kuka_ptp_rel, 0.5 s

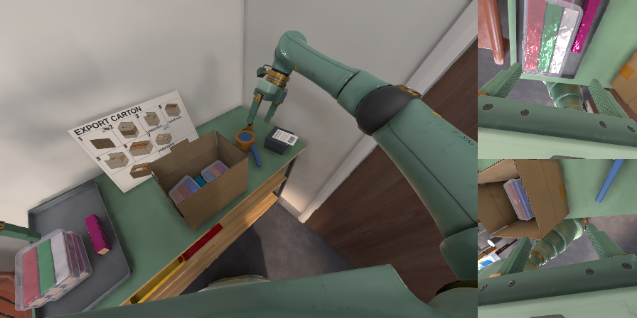R joints 89 19 -74 48 144 -121 38, 574 -135 300, -23 37 -90, 51 -74 -43, 90. L joints 110 112 -112 113 126 -103 70, 252 512 215, -2 -21 -98, 59 -79 16, 110. Torso joints 382. Base. Head -7 50. Camera 127 -9 635, 64 -8 -77, -12 -99 0

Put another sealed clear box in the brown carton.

R: PTP_REL {A1 0.01, A2 0.07, A3 -0.02, A4 0.22, A5 0.00, A6 0.06, A7 0.11}
L: PTP_REL {A1 -0.27, A2 1.18, A3 -2.62, A4 -2.06, A5 -2.02, A6 3.28, A7 -4.90}
